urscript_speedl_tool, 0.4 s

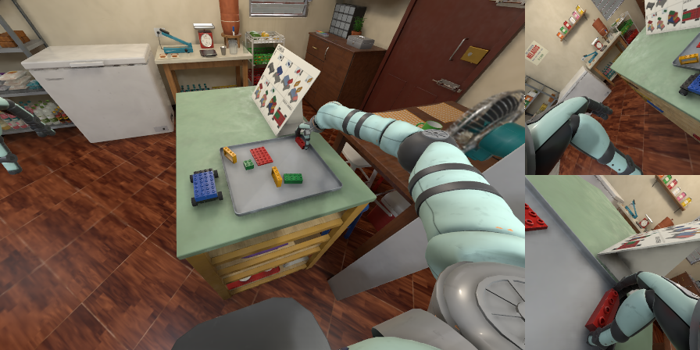R 188 463 616, 0 100 0, -37 0 93, 62, tips 13 1 105, 18 75 105, 3 75 105. L -385 204 233, 0 100 0, 28 0 -96, 81, tips 13 10 103, 18 -89 104, 3 -89 105. Base. Head -17 41. Camera 481, 3 74 67, 100 -4 0

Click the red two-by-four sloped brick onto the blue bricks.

speedl(in_tool([0.065, -0.009, -0.068, 0.00, 0.00, -0.23]), a=5) # right
rq_move(120) # right
set_thumb([0.009, 0.099, -0.017]) # right
set_index([-0.003, -0.067, -0.007]) # right
set_middle([0.000, -0.036, -0.005]) # right
speedl(in_tool([0.000, 0.000, 0.000, 0.00, 0.00, 0.00]), a=5) # left
rq_move(0) # left
set_thumb([0.000, 0.000, 0.000]) # left
set_index([0.000, 0.000, 0.000]) # left
set_middle([0.000, 0.000, 0.000]) # left
set_base([0.000, 0.000, 0.000])
set_head([0.00, 0.00])
